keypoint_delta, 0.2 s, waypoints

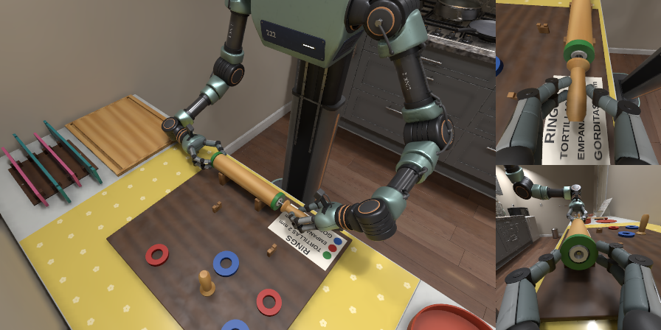R -116 695 707, 73 0 -68, -68 0 -73, 50, tips 0 -34 146, 12 33 146, -12 34 146. L 141 689 474, -57 65 51, 67 1 74, 19, tips 0 18 145, 12 -18 146, -12 -19 146. Base. Camera 767, 0 72 70, 100 1 0

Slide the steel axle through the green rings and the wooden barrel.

R500500500490500490510500511t500517496i500487498m500485497 L491499508490500489510501511t500487495i500511497m500511497 B500500500
